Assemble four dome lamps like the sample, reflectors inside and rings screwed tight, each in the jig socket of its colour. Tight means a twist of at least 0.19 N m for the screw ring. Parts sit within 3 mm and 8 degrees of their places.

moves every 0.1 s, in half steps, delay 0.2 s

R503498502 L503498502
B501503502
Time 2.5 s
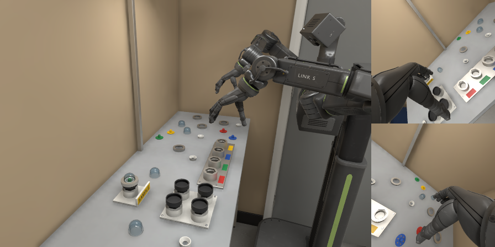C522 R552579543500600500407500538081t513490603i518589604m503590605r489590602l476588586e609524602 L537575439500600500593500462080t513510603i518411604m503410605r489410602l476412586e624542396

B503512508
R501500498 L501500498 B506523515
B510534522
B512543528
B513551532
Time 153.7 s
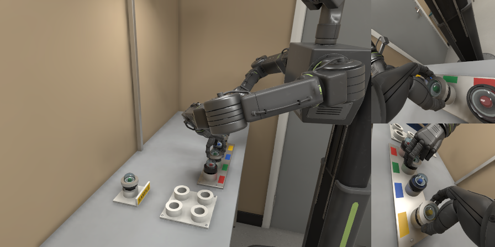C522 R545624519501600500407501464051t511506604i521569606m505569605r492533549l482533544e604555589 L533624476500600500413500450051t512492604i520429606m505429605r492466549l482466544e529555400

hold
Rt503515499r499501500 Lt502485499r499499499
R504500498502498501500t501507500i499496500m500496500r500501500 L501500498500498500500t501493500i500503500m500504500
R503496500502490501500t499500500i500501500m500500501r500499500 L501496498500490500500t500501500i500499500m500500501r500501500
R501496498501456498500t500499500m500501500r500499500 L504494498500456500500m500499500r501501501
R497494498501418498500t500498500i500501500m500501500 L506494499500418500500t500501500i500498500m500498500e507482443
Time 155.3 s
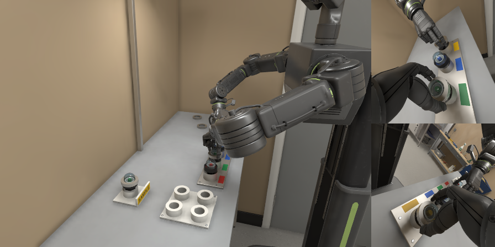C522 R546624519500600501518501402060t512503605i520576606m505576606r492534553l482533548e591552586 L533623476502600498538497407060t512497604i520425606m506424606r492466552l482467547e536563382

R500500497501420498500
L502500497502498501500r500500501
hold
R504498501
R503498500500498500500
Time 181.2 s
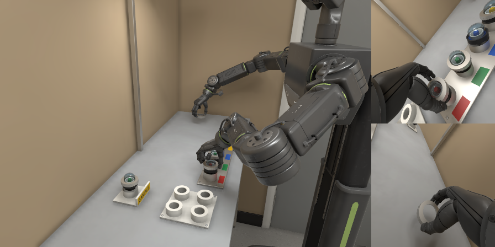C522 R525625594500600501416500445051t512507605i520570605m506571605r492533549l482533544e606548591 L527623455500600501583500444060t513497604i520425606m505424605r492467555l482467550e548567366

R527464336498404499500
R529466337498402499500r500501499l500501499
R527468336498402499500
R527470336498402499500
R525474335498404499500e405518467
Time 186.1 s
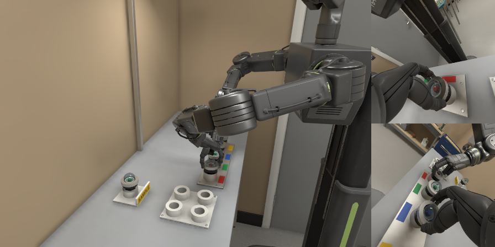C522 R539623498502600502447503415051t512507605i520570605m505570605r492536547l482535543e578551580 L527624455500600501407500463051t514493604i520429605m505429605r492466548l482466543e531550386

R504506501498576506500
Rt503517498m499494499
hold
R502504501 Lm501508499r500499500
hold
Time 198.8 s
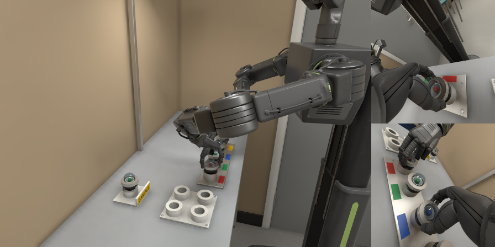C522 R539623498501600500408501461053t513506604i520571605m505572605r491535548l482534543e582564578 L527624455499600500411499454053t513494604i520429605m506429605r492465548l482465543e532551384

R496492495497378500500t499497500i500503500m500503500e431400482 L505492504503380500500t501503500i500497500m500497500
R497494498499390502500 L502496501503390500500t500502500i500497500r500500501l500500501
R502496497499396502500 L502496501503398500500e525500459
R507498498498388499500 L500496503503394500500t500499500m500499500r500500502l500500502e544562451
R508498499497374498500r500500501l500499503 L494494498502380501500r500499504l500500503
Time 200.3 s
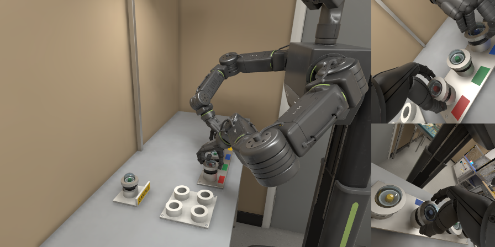C522 R540623498500600500583500444061t512502604i520576605m505576605r492534554l482532549e557548563 L527623455500600500583500444060t513497604i520425605m506424605r492466555l482467548e547567366

R503498500500546500500t500512500i500487500m500488500e519494524 L500498500498544499500t500488500i500513500m500512500
R503500500500588500500t500503500i500499500m500500499 L498498499498586499500t500496500i499501500m499500500
R503498500500616500500t501510500i499499500m500499499r500500499l500500499e560484564 L497498500498614499500t500489500i498502500m500501499r500500499l501500498
R502498497500624500500t502516499i498496499m500495498r500500497l500500498 L498496503501620498500t500483499i498505500m500504499r500500497e461404509
R502496497499620502500t503517499i499493500m500493499 L498496503503614500500i499508500m500507499e448396534
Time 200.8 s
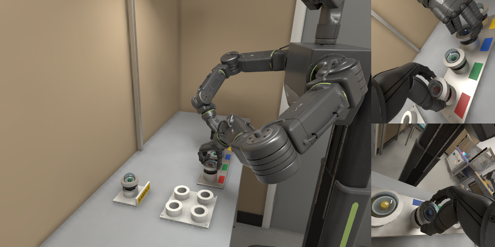C522 R540623498500600501567501426052t512505604i521569606m505570606r492534555l482533550e560547567 L527623455500600499567499426051t513494605i521430606m505430606r492466555l482467550e547563364

R500498497499614502500t503517499i499492500m500492499l501500498 L498496503503606500500m500507499l500500498
R500498497497606500500r500500498l501501498e543504532 L503498502503600500500t500483498i500507499r500500498l500500498
R500498497496608499500t501516498r500500498e569564538 L506500502503604500500r500500498e473502543
R496498502497622500500r500500498l500500498 L506500502501618498500r500500498l500500498
R494500505499636502500 L503500500501632498500
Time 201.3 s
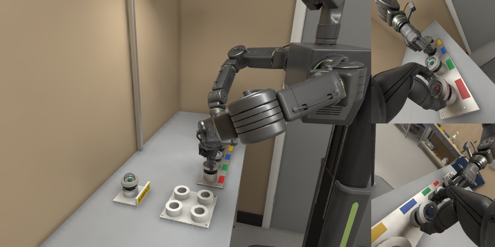C522 R539623498500600502485502401051t513507605i520570606m505570605r492534552l482533547e571542577 L527623455499600498489498401051t514493605i520430606m505430605r492466552l482467547e538545369

R499504504499646504500t503517499m500494499r500500498l500500498 L502504497502640497500r500500498l500499498e463530590
R503506502498628506500 L501506498502620497500
R504506501498582506500 L501504498501576496500
Rr500501498l500501499 Li499508500r499499498l500499498
hold
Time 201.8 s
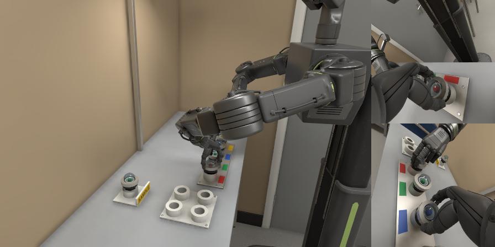C522 R539624498502600500411502455051t513507604i520570606m505570605r492534549l482534544e582563579 L527624455499600501414499450051t513493604i520429605m505429605r492466549l482466545e532550383

hold
hold
R504500501t501509500i499496500m500496500 L503500500500500500500t499491500i499505500m500504500
R503496502501490498500t500501500i500499500m500499500 L502498501500490500500t500499500i500501500m500501500
R502496501503448500500t500499500i500501500m500501500 L502496501500450500500t500501500i500499500m500499500
R499496502503402500500t500498500i500501500m500501500 L502496501499406502500t500501500i500498500m500498500e526488432
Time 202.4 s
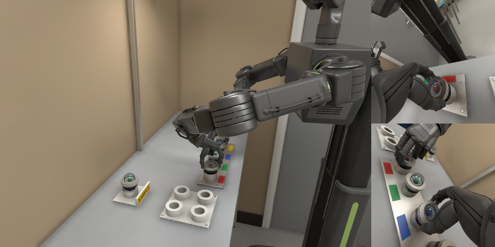C522 R539623498500600499405500470052t513507604i520571606m505571605r492535548l482535543e582566578 L527624455500600500407500462051t513493604i520429605m505429605r491465547l482465543e531551386

R498494499501374498500t500498500i500502500m500502500 L504496501500378500500t500502500i500498500m500498500
R496492495498368499500t500497500i500502500m500502500 L508494503502374501500t500502500i500497500m500497500e532464424
R496490495497378500500i500502500m500503500 L506494502502382501500t500503500
R498492496496390502500r500500501l500500501 L503494502503392500500
R502496497497398500500r500498502l500499503e447466471 L500496503504400498500r500500501l500500501e521494465
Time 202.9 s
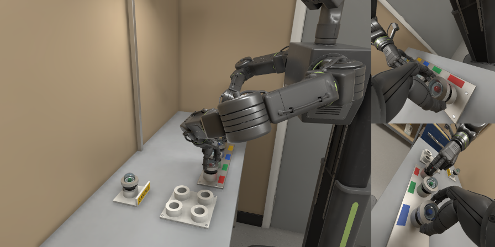C522 R540623498501600502444502417057t513504604i520573606m505573605r492535548l482535543e580554581 L527624455499600499448498415057t513496604i521426605m505426605r491465547l482465543e536548374

R507498498498392499500i500501500r500499505 L500494503504396498500r500500503l500500502e542558454
R506498499498378499500t500501500 L494494498502384501500t500499500i499500500r500501503l500501502
R506498499498364499500r500500503l501498503 L492496494500368503500t500499500l501502504
R504502501498356496500r500500502l501499503e421512422 L499502494501360506500r500500502
R502502501498382496500r500500502 L504504498504384505500r500500502l501501503
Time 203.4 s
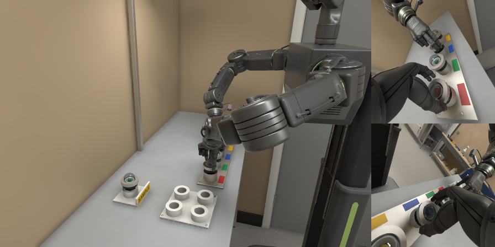C522 R539623498499600502523502403061t513502604i520575606m505576605r492533552l482534546e569547574 L527623455502600498525498403061t512498604i521424605m505425605r491466550l481465544e542551365

R502500501500430497500 L504502501504430505500l500500503
Rr500500501l500500501 L503500500r500500502l500500501
R503498500500492500500r500500501 Ll500500502
Lr500500502
L503500500499500502500r500500502
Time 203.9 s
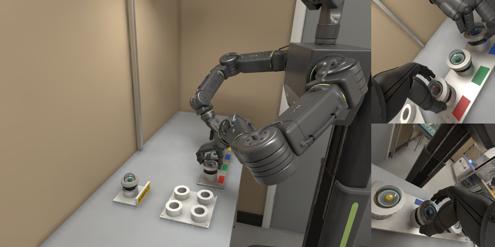C522 R540623498500600500582500443060t513503604i520575606m505576605r492533554l483533549e558549563 L527623455500600500582500443060t513497604i520424605m505425605r491466552l482467549e547566366

hold
Lr500500501
Ri500501500 Lt500499500m500501500
R503498500500504500500t500506500i500496500m500494500 L503500500500504500500t500493500i500506500m500506500
R503500500500510500500t500512500i500490500m500488500 L503498500500510500500t500488500i500512500m500512500
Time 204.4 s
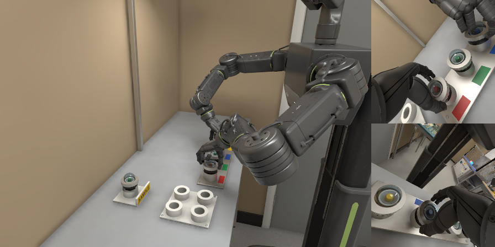C522 R540623498500600500583500444060t513503604i520575606m505576605r492533555l482533550e557549563 L527624455500600500583500444060t513497604i520424605m505425605r491466555l482467550e547566367

R503500500500540500500t500512500m500488500e519494524 L503498500500540500500t500488500i500512500m500512500
R503500500500584500500t499500500i500498500m500499500 L500498500498582499500t500498500i500499500m501500500
R503498500500616500500t500507500i499501500m500498499 L497496500498612499500t501491500i500501500m500501499r500500499l500500499
R504498498500624500500t501513499i499498499m500495498r500500498l500500498e562480561 L498496503501620498500t501485499i499505499m500504498r500500497l500500498e462404507
R502496497500620500500t503518498i499495499m500493498 L498494506503614500500t501484499i499508500m500508499l501500498e448392534
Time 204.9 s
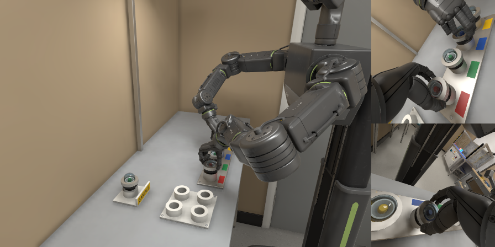C522 R540623498500600501561501421053t512505605i521571606m505571606r492533555l482533550e560548567 L527624455500600498562499421053t513494604i520429606m505429606r491466555l482467550e547563364

R501498498499614502500t503517499r500500497l501500498 L499496504503608500500t500483499i499508500m501508499l501500498
R501498498497610500500t503517499i499494500m500492499l501500498e547502535 L502496504503604500500r500500498l501499498
R502498497496612499500r500500498e571564538 L505498504503608500500t500483498r500500498
R496496499497624500500r500500498l500500498 L506498502503620500500r500500498l500500498
R495498504500638503500r500500498l500500498 L506500499502632497500e469532569
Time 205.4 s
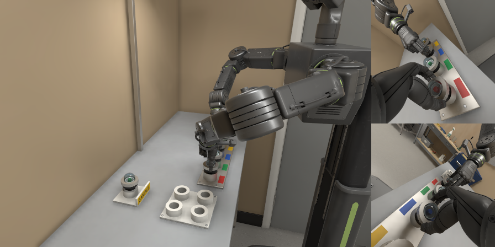C522 R539624498501600502479502402051t512507605i520571605m505570605r492533552l483533547e571543577 L527624455499600498482498402051t513494605i520430606m505430605r492466552l482467547e538544369

R499504504499646504500 L502504497502638497500r500500498l500500498
R503506502497628508500t503517498r500500498l500500498 L501504498502620497500
R504504501497582508500 L501504498501576498500
Lr500499498l500499498
Rr499501499l500501499 L501502498498510499500
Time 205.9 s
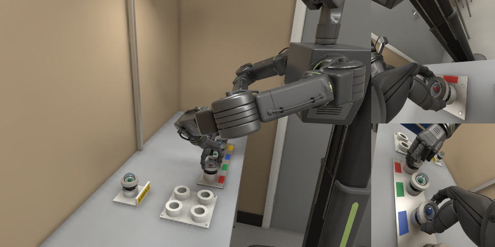C522 R539624498501600499406501466051t513507605i520571605m505570605r492533549l482533544e583566578 L527624455499600501409500459051t514493604i520429606m505430605r492466549l482466545e531551385

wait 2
Lt499483499r500499500l500499500
Rt501509500i500496500m500495500 Lt499491500i500504500m500504500
R503498500500498500500t500501500i500499500m500499500 L503498500500498500500t500499500i500501500m500501500r500501500l500501500
R501496498501474498500t500499500i500501500m500501500 L503496500500476500500t500501500i500499500m500499500r500501500l500501500e504492485
R500494500501428498500t500499500i500502500m500502500 L501496498499430502500t500501500i500498500m500498500
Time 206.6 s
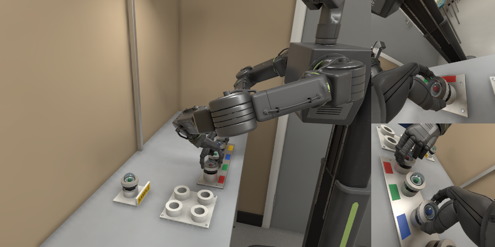C522 R539624498500600499405500470051t513507604i520571605m505571605r491534548l482534543e583567577 L527624455500600500407500463051t513493604i520429606m505430605r492465547l482465543e531551387

R498494499501390498500t500498500i500502500m500502500 L503496500499394502500t500501500i500497500m500498500
R497492498500376500500t500498500i500503500m500503500 L504494501502380501500t500502500i500497500m500497500e533478422
R495490496497378500500t500497500i500503500m500503500e448406496 L506492502503382500500t500503500
R495492496496388502500i500501500r500500502l500500501e437414484 L503494502503390500500i500499500
R498494499496396502500m500501500l500500503 L500496503503398500500t500501500m500498500r500500501l501500501e513460470
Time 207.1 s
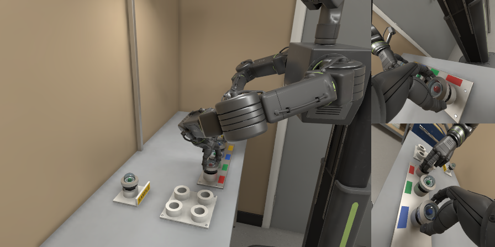C522 R540624498502600502434502425057t513505604i520574605m505574606r491534548l482534543e582557581 L527624455499600499437498422057t513496604i520426606m505427606r492466547l481466543e535549376

R502498497499400502500r500501504l500499502 L500496503503402500500m500499500r500501503l500500501e523506465
R507498498498388499500r500500503l500499504 L500494503503396500500t500499500r500500506l501501504e545568449
R507498498498374499500 L494492498502380501500r500500505l500501503
R506500499497362498500r500500502l500500503 L492498494500366503500
R503502500498358499500r500500502e419512418 L498504493501360506500t500499500r500500502l500500501
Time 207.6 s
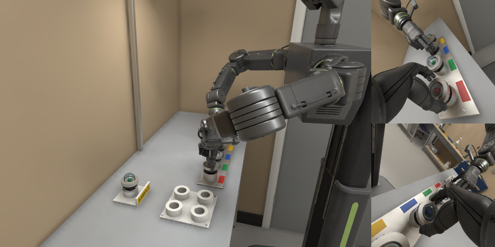C522 R539623498500600502509502400061t513503604i520575605m505576606r492534552l482533546e571547576 L527623456501600498511498401060t513498604i520425606m505425606r492467550l482466545e540546367

R502502501500392497500 L502504497504392505500r500500502l500500501
R502500501500440497500r500500502l501500501 L503502500504438505500l500500501
L503500500l500500501
Li500499500r500500501l501500503
hold
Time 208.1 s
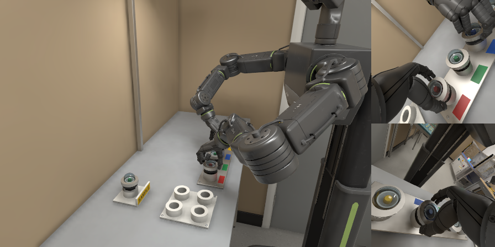C522 R539624498500600500581500442061t513503604i520575605m505576606r492534554l482533549e558549563 L527624455501600500581499442059t513497604i520425606m505425606r492466555l482467547e547565366

Rt500502500i500499500m500499500 Lt499498500i500500499m500502500
R500498500500504500500t500508500i500493500m500493500 L503500500500506500500t499492500i500506500m500507500
R500498500502512501500t500512500i500488500m500488500 L503500500500514500500t500487500i500511500m500512500
R501498498502548501500t500512500i500488500m500488500e523496527 L501498498497548500500t500497500i500513500m500512500
R503498500502592501500t500503500i499500500m500500499 L500498500498590499500t500498500i499500500m500501499
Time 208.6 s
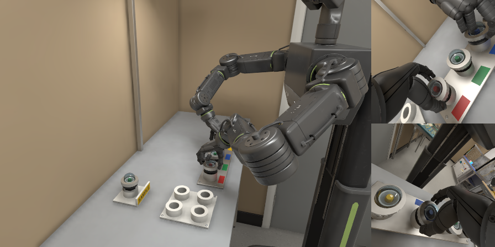C522 R540624498500600500582500443057t513505604i520574605m505574606r492534555l482533550e558549563 L527624455500600500582500443056t513495604i520426605m505427606r492466556l482467550e547566366

R503498500499620502500t501510500i499498500m500498499r500500499l500500499e561484565 L499496502498616499500t500491500i499501500m500502499r500500499l500500499e476414489
R504496498499624502500t501516499i499495499m500495498r500500497l500500498 L498496503501620498500t500484499i499504500m500505498r500500497l500500498
R502496497499620502500t502516499i499493500m500492499 L498494503503614500500t500482499i500507500m500508499
R500496497497614500500t502516499i499492500l501500498 L498496503503606500500l500500498
R500498497497610500500m500492499r500500498l501501498e551514535 L504498505503602500500r500500498l500500498
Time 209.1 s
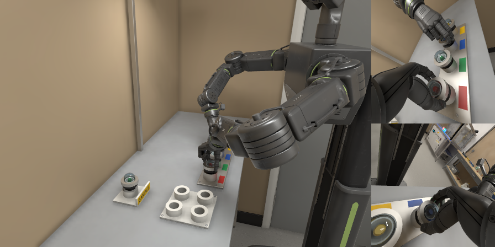C522 R540623498500600502525502403052t512507605i520571605m505572605r492534554l482533548e569546575 L527624455500600498526498403051t513493604i520429606m505429605r492466554l482467549e541550366

R500496497497614500500t501516498i499492499r500500498e571570532 L508500503503610500500i499507499r500500498
R493496502497626500500r500500498l500500498 L506500502503624500500r500500498l501500498
R494500505499640504500 L504502498502634497500
R501506506499646504500t503517499r500500498l500500498 L501504498502640497500r500500498l500500498
R506506502498618506500e509578474 L501504498502612497500
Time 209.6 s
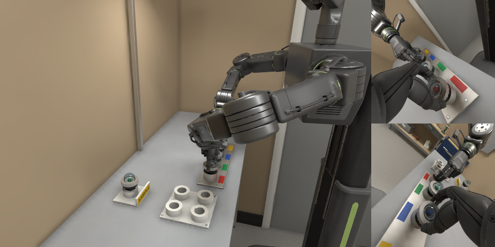C522 R539623497502600502450503413051t512507604i520570605m505571605r492534551l483533546e579553580 L527624455498600498454498411051t513494605i520430605m505430605r492466551l482467547e536548373

R504504501498572506500 L500504500500566497500
Rr500501498l500501499 L501504498498526499500t499483498r499499498l500499498
hold
L503502500500502500500
hold
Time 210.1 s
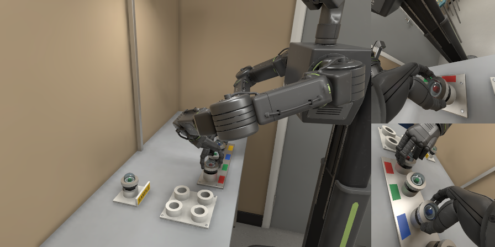C522 R539624498500600499405500470051t513507605i520571605m505571605r492534548l482534544e583567577 L527624455500600500407500462051t513493605i520430605m505430605r492466548l482466544e531553386

Rt501515499m500493499r500501499 Lt499484499i500506500r500499500
R503500500t500507500i499496500m500497500 L503500500t499492500i500503500m500503500
R503498500501496498500t501500500i500501500m500501500r500499500 L503496500500498500500t500501500i500499500m500499500r500501500
R502496501501464498500t500499500r500499501 L502494501500468500500r500501500e507492478
R499494502501418498500t500498500i500502500m500502500 L502494501499422502500t500501500i500498500m500498500
R498492499501382498500t500498500i500502500m500502500 L503494500499386502500t500501500i500498500m500498500
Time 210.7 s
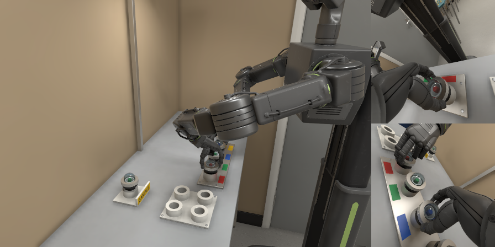C522 R539624498500600500405500469054t513506605i520572605m505572605r492535547l482534543e583567577 L527624455500600501408500462053t513495604i520429605m505429606r492466548l482466543e531553386

R498492496498370499500t500497500i500503500m500503500e464404511 L504494501500374500500t500503500i500496500m500497500e535476419
R496492495497372500500t500498500e437396491 L506494502503376500500m500497500
R497492498496382502500i500502500r500500501l500500501 L503496502503384500500i500498500
R500494497496388502500r500499503l501498502 L502496504503390500500t500499500r500500502l500500501e525490456
R504496498497384500500t499500500r500499503l500499504 L500494503503388500500t500499500m500499500r500499504l500501503e544552451
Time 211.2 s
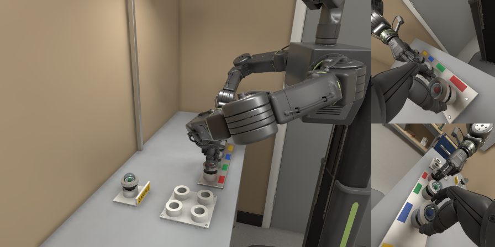C522 R540623497501600502462502407060t513503605i520575605m505575605r492534548l482534543e578551580 L527624455499600498466498406060t513498604i520425605m505425606r492466548l482466543e537548372

R507498498498370499500r500500505 L494492501504376501500r500500504
R506498499498358499500l500500503 L492496494502364504500l500501505
R503500500498352496500e420510421 L498502493502356504500r500500502
R502500501498382496500r500500502l501499502 L502504497504382505500r500500502l501501502
R500500500500430497500l500500502 L504502501504428505500l501500501
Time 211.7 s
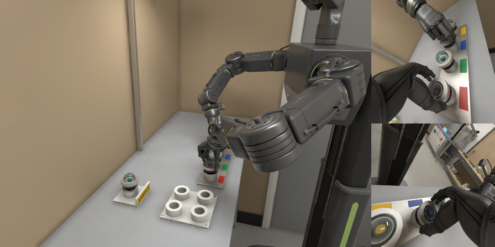C522 R540623498499600501552502415060t513503605i520576605m505575605r492534554l482533548e566548572 L527623455502600498553497415060t513497604i520424605m505424605r492466552l482467548e545557364

L504500501r500500502
R503498500500492500500 Ll500500501
hold
Lr500500501
Rt500499500i500498500m500499500 Lt500499500i500501500
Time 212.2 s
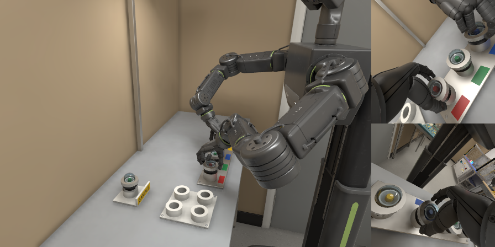C522 R540624498500600500583500444060t513503605i520576605m505575605r492534555l482533550e557549563 L527624455500600500583500444060t513497604i520424605m505424605r492466555l482467550e548568366

R503500500500504500500t500505500i500493500m500494500 L500500500500504500500t500494500i500507500m500506500
R503500500500510500500t500511500i500487500m500488500 L502500501500510500500t500488500i500512500m500512500
R503500500500540500500i500487500m500488500 L500498500500540500500t500488500i500513500m500512500
R502500501500584500500t500501500i500499500m501500500e543490549 L500498500498584499500t500498500i499501500m500500499
R503500500500616500500t501508500i499498500m500498499r500500499l500500499 L497498500500614500500t501491500i499503500m500502499r500500499l500500499
R502498497500628500500t502516499i498495500m500495498r500500497l501500498 L499496504500622500500t501483499i499507499m500505498r500500497l501500498
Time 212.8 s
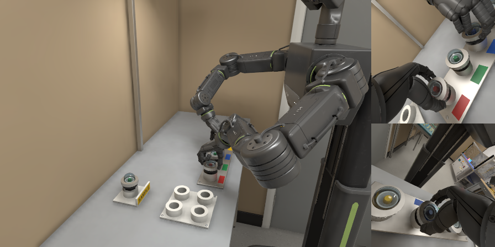C522 R540624498500600500574500433051t512505605i521569605m505569606r492534555l482533550e561548567 L527624455500600499574499433051t513495605i521430605m505430606r492466555l482467550e548564364

R502498497499624502500t502519498i498491499m500491498 L499494504503618500500t501480498i499510499m500509498e450402528
R501498498497618500500l501500498 L500496503503610500500l501500498
R501498498497610500500t502520498i499490499m500491498r500500498l500500498e548504536 L503498502503604500500t501479498r500500498l501500498
R498498499496612499500t502519498r500500498e571562538 L505498504503608500500r500500498
R494496501497626500500r500500498l500500498 L506500502503622500500i500510499r500500498l500500498
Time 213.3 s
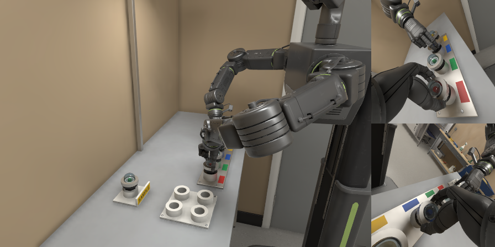C522 R539624498500600502501502400051t513507605i520570605m506570605r492534553l483533548e570544576 L527624455500600498503498400051t513494605i520430605m504430605r492466553l483467548e541549367

R495500506499640502500 L504500501502634497500r500500498l500500498
R501506506499648504500r500500498l500501498 L504504498502640497500e457520598
R505506504498624506500 L501504498502616497500m501507499r500500498l500499498
R504506501498576506500 L501504498501572498500
Rr499501498l500501498
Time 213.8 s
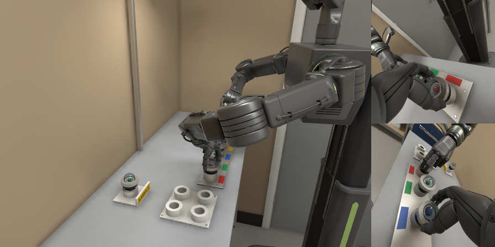C522 R539624498503600501420503441051t513506605i520569605m505570605r492534550l482533545e583561580 L527624455499600500423499436050t513494605i520430605m504430605r492466550l483467545e534552379

Lr500499499l500499499
R504504501503502500500 L501502498498502499500
hold
Rm499491499r500501499
Lm500508499r499499499l500499500
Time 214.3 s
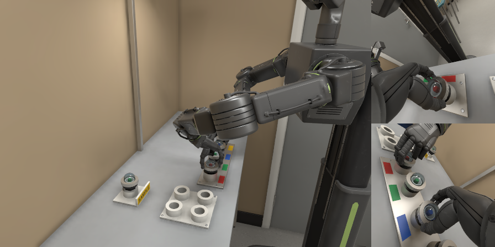C522 R539624498500600499405499470051t513507604i520569605m505570605r491535547l482535543e583567577 L527624455500600501407500463050t513493605i521430605m505430605r492466548l482466543e531552386

R503502502t501510500i500495500m500495500r500501500 L503500500t500490500i499505500m500504500r500499500
R503500502501498498500t500499500i500499500m501500500r500499501 L503498500500498500500t500501500i500501500m500501500r500501500l500501500
R502496501501470498500i500501500m501501500 L503496500500470500500i500499500m500499500r500501500l500501500e505492479
R500496500501422498500t500498500i500501500m500501500 L503496500500424500500t500501500i500498500m500498500
R500494500501386498500t500498500i500502500m500502500 L503496500500390500500t500501500i500498500m500498500e530482423
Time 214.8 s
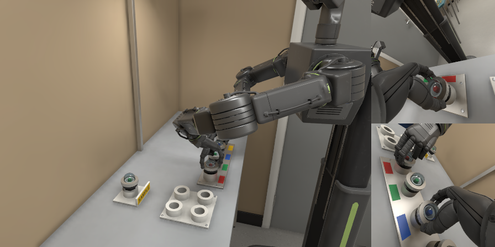C522 R539624498500600500405500469053t513506605i520571605m505571605r492535547l482535543e583567577 L527624455500600500408500462053t513495605i521430605m505430605r492465548l482466543e531552386

R497492498500374500500t500497500i500502500m500503500 L505492504500378500500t500502500i500497500m500497500
R495490496497378500500t500498500i500503500m500503499e446406495 L506490505502380501500t500502500
R498494496497386500500e434414481 L503494502502386501500
R500496497497390500500m500501500r500500502l501498502 L502500497503390500500e526488455
R504498498497386500500r500501504l500499504 L501502496506406499500i500498500m500499500r500500502l501500501e536526452
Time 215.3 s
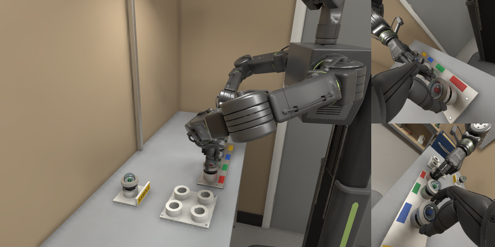C522 R539623497501600501458502409060t513502605i520574605m505575605r492534548l482535543e580553581 L527623455499600498463498407059t512498605i521426605m505426605r492466548l482466543e536548373

R507496498498374499500r500499504l500499503 L502502497506440499500t500499500r500500505l500500501
R507496498497362498500t500501500r500500502l500500502 L501500498503472502500i499499500m500499500l500501504
R504500501497354498500r500500502l500500501e423516426 Lr500500503l500501503
R502502501497370498500r500500502l500500501 Lr500500502
R500500500500414497500l500500501 L502500501500500500500r500500502l500500501
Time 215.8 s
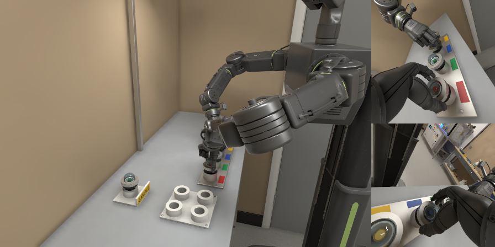C522 R540623498499600501546502411060t513503604i520575605m505575605r492534552l482533547e567548573 L527624455500600500513500401060t513497605i520424605m505425605r492466552l482467546e542549365

Rr500500502l500500501 L503498500l500500501
Rr500500502l500500501 L504498501r500500502
Rl500500501 Ll501500501
Rl501500501 Ll501500501
Rl501500502 Ll500500501
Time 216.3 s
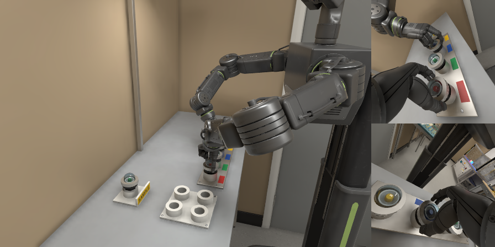C522 R540624498500600501582500443060t513503604i520575605m505575605r492534555l482533548e558550563 L527624455500600500513500401060t513497605i520424605m505425605r492466555l482467548e542549365

Rt500502500i500498500m500498500 Lt500499500i500503500m500502500l500500502
R503498500500504500500t500507500i500493500m500493500 L503498500500504500500t500493500i500508500m500507500
R502498501499512502500t500512500i500488500m500488500 L503498500500512500500t500488500i500513500m500512500
R502498501499538502500t500512500i500488500m500488500e519494524 L503498502500540500500t500489500i500513500m500512500
R502500501499570502500t500505500i499499500m500499500 L503498502500570500500t500496500i500502500m500501500e477488531
R500500500500596500500t501513500i498497500m500497499r500500498l500500498 L504498505500594500500t501488500i499504500m500503499r500500498l500500498
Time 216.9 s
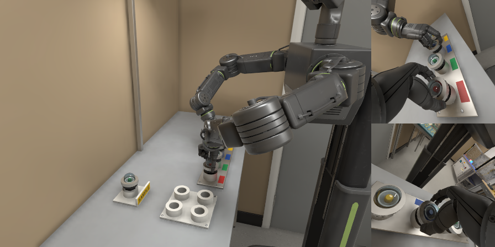C522 R540624498500600501581500441052t513506605i521571605m505571605r492534555l482533550e558550563 L527624455500600500511500401052t512494605i520429605m505429605r492466555l482467550e541549366

R501500498500616500500t503520498i498493499m500493498 L503500502501604498500t501480498i499507499m500506498l501500498
R502498497500624500500i499491499m500491498r500500497e557476554 L503500500501604498500m500508498r500500497
R501498498499624502500i499490499m499490498l501500498 L503502500501592498500t499480497i499509499l501500498
R502498497497616500500r500500498e548498536 L503502500501582498500r500500498
R500498497497614500500t501518498r500500498l501500498e565548536 L504504498500578500500t495481498r500500498l500500498
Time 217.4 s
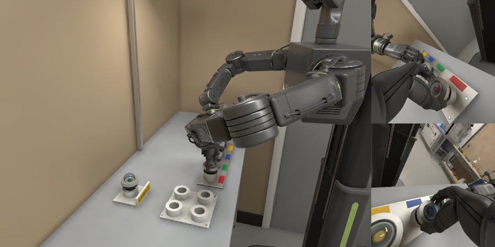C522 R539624498500600502524502403051t513508605i520571605m506571605r492534553l482533548e568547574 L527624455499600500449499414051t515494605i520430605m505430605r492466553l482467548e537550373

R497500500497620500500m500491499r500500498l500500498 L502504497500580500500t493481498i501510499r500500498l500500498
R496500505498620503500 L502504497500566500500t491481498r500500498
R498500503499612504500t501519498m500492499r500500498l500500498 L501502498500540500500
R502502501499602504500 Lt491481498r500500498l500499498
R503506500500594503500
